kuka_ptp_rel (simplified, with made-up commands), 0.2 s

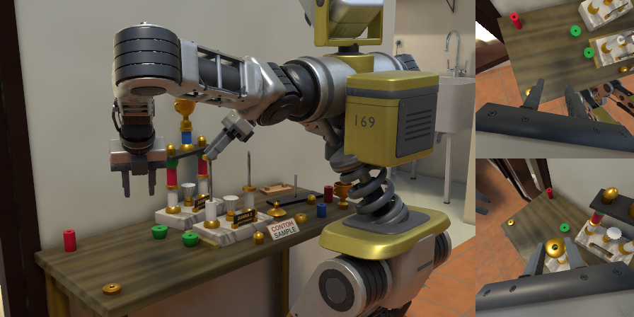R joints 55 19 -64 121 44 -76 27, 390 85 233, 37 60 -71, 86 -52 0, 36. L joints 42 111 -57 137 89 -44 4, 318 341 206, 38 -20 -90, -48 -88 0, 40. Torso joints 367. Base. Camera -617 893 532, 72 -65 -24, -67 -74 -1

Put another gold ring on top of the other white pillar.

R: PTP_REL {A1 -1.24, A2 0.33, A3 -0.82, A4 -0.33, A5 -1.33, A6 1.22, A7 -0.36}
R: GRIP(0.0)
